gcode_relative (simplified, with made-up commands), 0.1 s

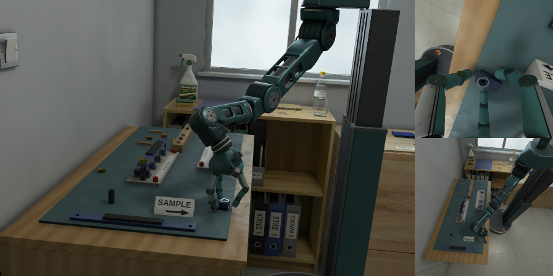R 344 438 884, 0 0 -100, 99 -14 0, 50, tips 0 -34 153, 29 16 153, -28 16 152. Base. Camera 275 1634 1409, 10 -96 -27, -99 -12 5

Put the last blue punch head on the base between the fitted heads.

G91 G1 X0.1 Y-0.2 Z-1.4 A0.0 B0.0 C0.0 S49.9
